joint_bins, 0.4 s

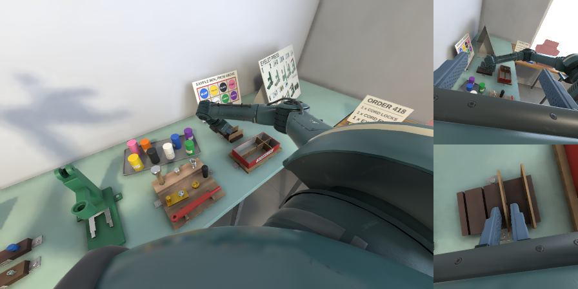R joints 65 45 -79 75 42 -98 -60, 528 -437 40, 1 -62 -79, -100 -1 -1, 16. L joints 69 36 -23 81 -51 82 -38, 500 149 480, -2 -100 -7, -100 2 7, 110. Torso joints 444. Base. Head -36 45. Camera 95 -48 517, 57 -42 -70, -59 -81 0

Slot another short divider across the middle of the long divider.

128 128 128 129 128 128 128 0 128 128 128 128 128 128 128 255 128 128 128 128 128 128
